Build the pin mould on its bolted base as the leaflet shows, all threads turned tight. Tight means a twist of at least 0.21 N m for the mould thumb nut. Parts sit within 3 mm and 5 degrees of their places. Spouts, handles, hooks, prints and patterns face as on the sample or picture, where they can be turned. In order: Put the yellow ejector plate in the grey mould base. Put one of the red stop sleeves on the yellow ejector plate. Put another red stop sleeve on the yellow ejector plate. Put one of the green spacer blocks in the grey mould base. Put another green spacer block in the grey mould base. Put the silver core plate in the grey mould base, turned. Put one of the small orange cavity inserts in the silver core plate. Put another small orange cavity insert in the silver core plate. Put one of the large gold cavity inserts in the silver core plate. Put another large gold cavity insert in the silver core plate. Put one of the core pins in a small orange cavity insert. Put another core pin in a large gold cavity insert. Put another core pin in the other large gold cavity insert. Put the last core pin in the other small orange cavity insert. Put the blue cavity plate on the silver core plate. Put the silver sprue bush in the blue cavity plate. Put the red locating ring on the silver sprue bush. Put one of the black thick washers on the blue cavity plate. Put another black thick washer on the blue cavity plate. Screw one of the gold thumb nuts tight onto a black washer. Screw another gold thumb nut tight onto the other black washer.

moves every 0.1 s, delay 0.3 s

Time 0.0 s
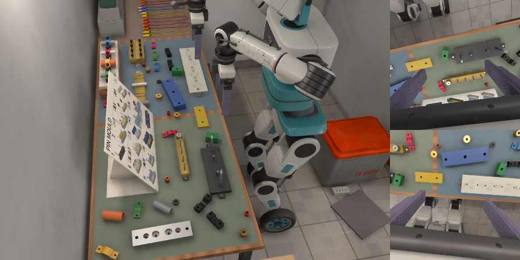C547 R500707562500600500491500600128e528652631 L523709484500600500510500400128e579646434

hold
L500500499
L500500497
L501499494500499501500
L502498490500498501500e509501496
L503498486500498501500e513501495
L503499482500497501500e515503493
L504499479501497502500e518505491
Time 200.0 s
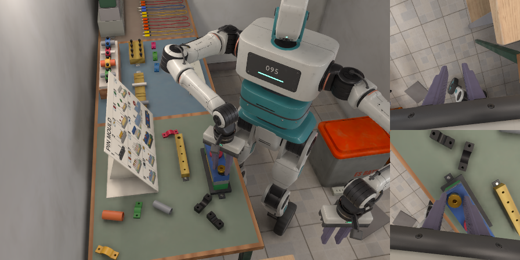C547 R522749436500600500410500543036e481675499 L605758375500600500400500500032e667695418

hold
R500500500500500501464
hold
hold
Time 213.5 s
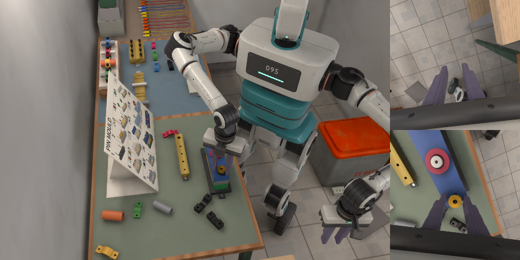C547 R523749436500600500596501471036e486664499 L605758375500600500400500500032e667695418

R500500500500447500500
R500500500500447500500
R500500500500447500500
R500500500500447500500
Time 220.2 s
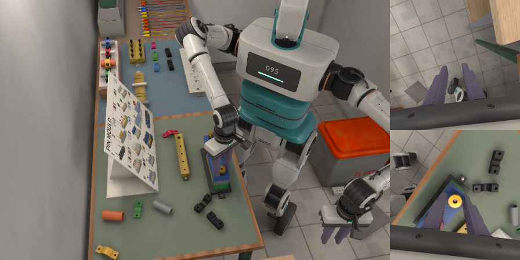C547 R523749436500600500426500432036e495651499 L605758375500600500400500500032e667695418

R500500500500448500500
R500500500499448500500
R500501500499448500500
R500501500500448500500
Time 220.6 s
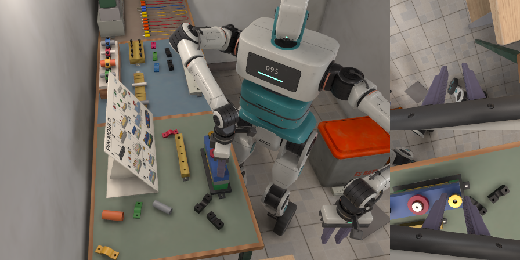C547 R523749436500600500493500400036e491657499 L605758375500600500400500500032e667695418

R500500500500448500500e496508499
R500500500500448500500
R500500500500447500500
R500500500500447500500
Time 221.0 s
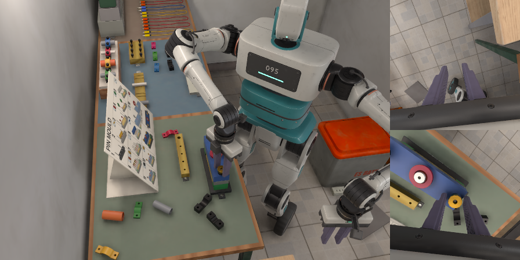C547 R522749436500600500567500426036e487662499 L605758375500600500400500500032e667695418

R500500500500448500500
R500500500500448500500
R500500500500448500500
R500500500500448500500e498504500
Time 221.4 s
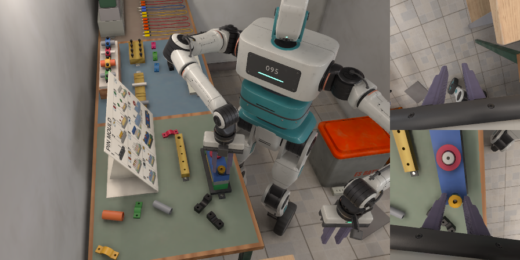C547 R522749436500600500600500498036e485666499 L605758375500600500400500500032e667695418

R500500500500448500500
R501500500500448500500
R500501500500448500500
R499500500500447500500
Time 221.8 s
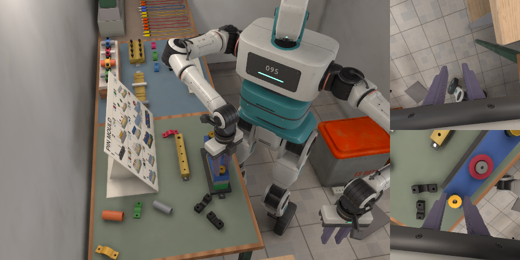C547 R522749436500600500571500570036e483669499 L605758375500600500400500500032e667695418

R500500500500447500500
R500500500500448500500
R500500500500448500500
R500500500500448500500e500503499
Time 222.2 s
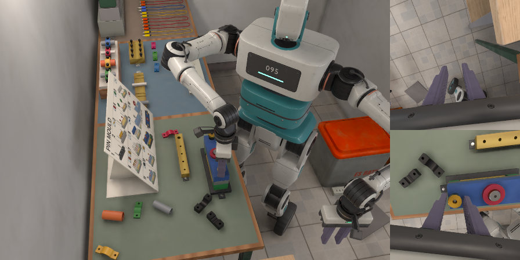C547 R522749436500600500498500600036e482673499 L605758375500600500400500500032e667695418

R500500500500448500500
R501500500500460500500
R500500500500481500500
hold
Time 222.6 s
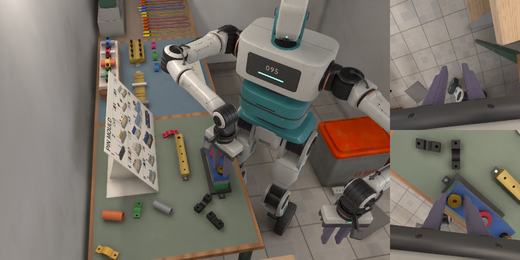C547 R522749436500600500427500568036e481676499 L605758375500600500400500500032e667695418

hold
R500501500500500500464
hold
R500500500
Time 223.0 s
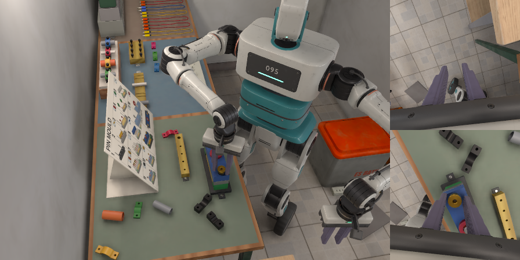C547 R522749436500600500407501537036e481677499 L605758375500600500400500500032e667695418

hold
hold
hold
R500500500500512500500
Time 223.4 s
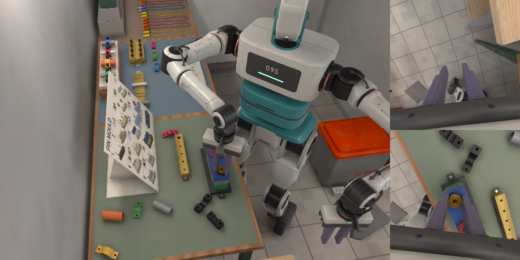C547 R523749436500600500407501537028e481677499 L605758375500600500400500500032e667695418

R500500500500533500500
R500500500501546500500
R500500500501550500500
R500500500500551500500e503492499
R500500500500551501500
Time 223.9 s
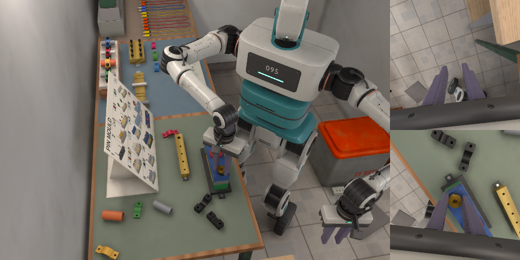C547 R523749436500600499418501558028e481676499 L605758375500600500400500500032e667695418

R500500500500551500500
R500500500500551500500
R500500500500550500500e503491500
R500500500500550500500
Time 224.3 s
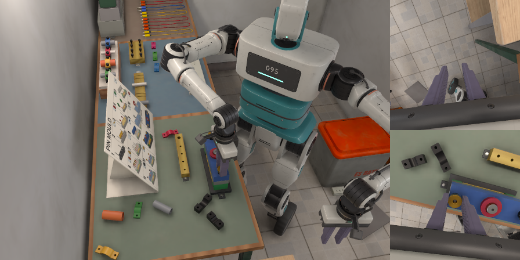C547 R523750436500600500482500598028e482674499 L605758375500600500400500500032e667695418

R500500500500551500500
R500500500500551500500
R500500500500551500500
R500500500500551500500e505490500
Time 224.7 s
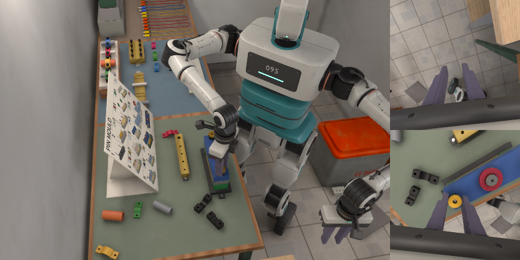C547 R523750436500600500556500583028e483670499 L605758375500600500400500500032e667695418

R500500500500550500500
R500500500500550500500
R500500500500551500500
R500500500500551500500
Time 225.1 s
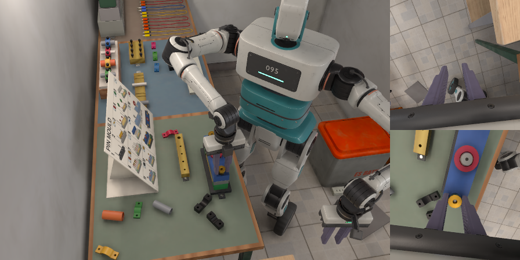C547 R523750436500600500598500519028e484667499 L605758375500600500400500500032e667695418

R500500500500551500500
R500500500500551500500e507488501
R500500500500539500500
R500500500500519500500
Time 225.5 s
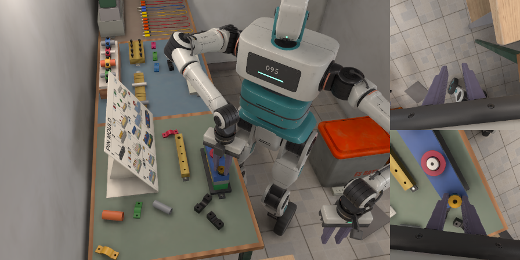C547 R523750436500600500583500444028e486663499 L605758375500600500400500500032e667695418

hold
hold
R500500500500501500510
R499500500500501500508
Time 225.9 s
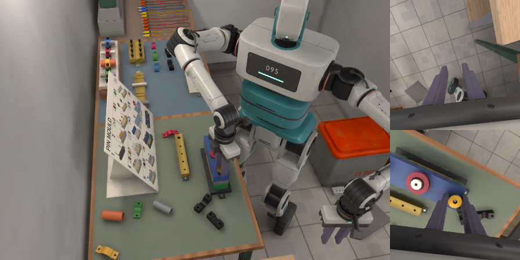C547 R523750436500600500542500409028e488660499 L605758375500600500400500500032e667695418

hold
hold
R500499500
R501493500
R500486501
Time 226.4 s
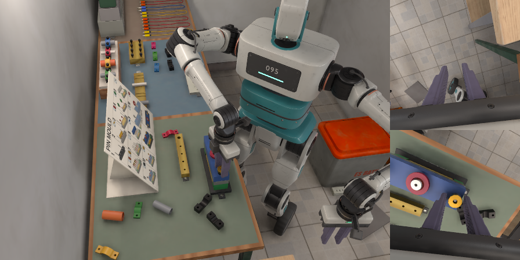C547 R522750436500600500542500409036e488660499 L605758375500600500400500500032e667695418

R498477507
R496469516
R493468529
R490472539
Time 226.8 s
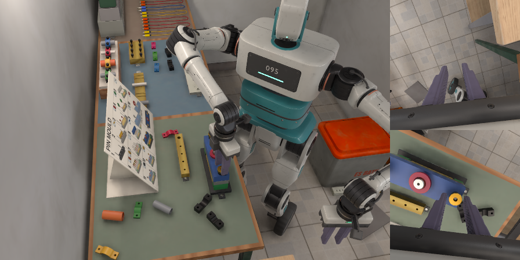C547 R522745437500600500542500409036e488659500 L605758375500600500400500500032e667695418

R490477538
R492482531
R495488521
R497493512
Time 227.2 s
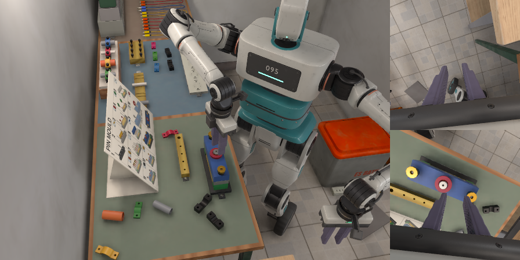C547 R519732450500600499542499409036e482650512 L605758375500600500400500500032e667695418

R499497506
R500499502
hold
hold
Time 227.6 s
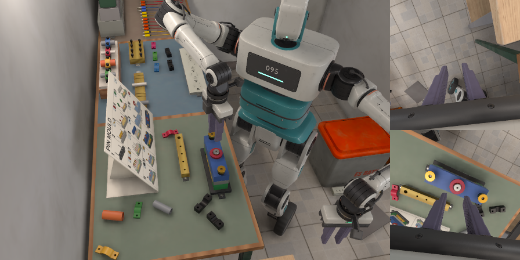C547 R517727458500600500542500409036e478647522 L605758375500600500400500500032e667695418

hold
hold
hold
hold
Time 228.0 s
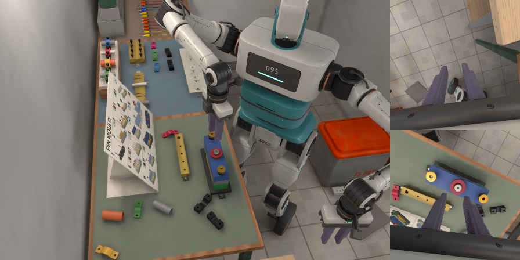C547 R517727459500600500542500409036e478646522 L605758375500600500400500500032e667695418

hold
hold
hold
hold
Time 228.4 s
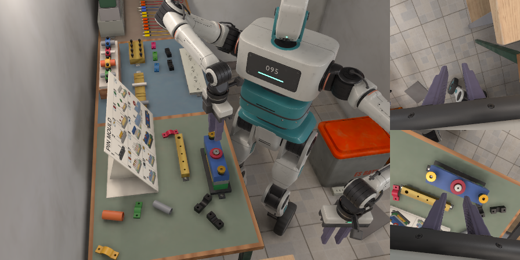C547 R517727459500600500542500409036e478646521 L605758375500600500400500500032e667695418

done
